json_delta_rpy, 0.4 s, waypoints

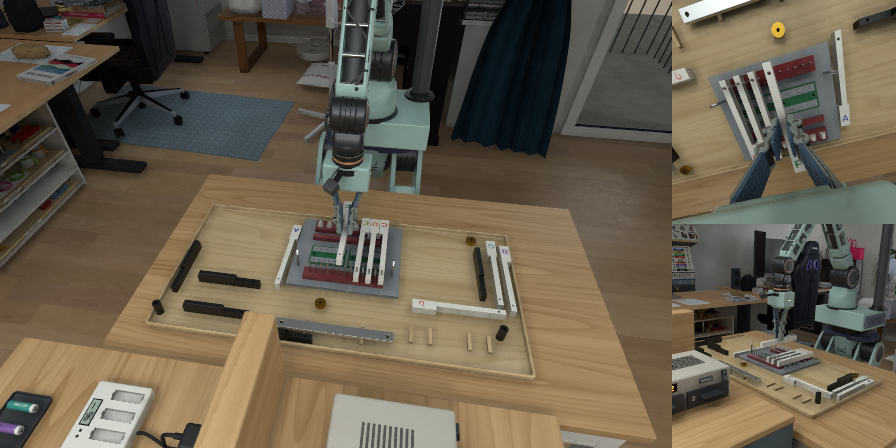R 434 -23 116, 0 -1 -100, -1 -100 1, 11. Base. Camera 1150 57 779, -73 -10 -68, -14 99 0

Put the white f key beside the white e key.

{"arm": {"position": {"x": -0.4, "y": 25.6, "z": -10.1}, "rotation": {"roll": 0.5, "pitch": 0.0, "yaw": 0.0}, "grip": 0.00}}
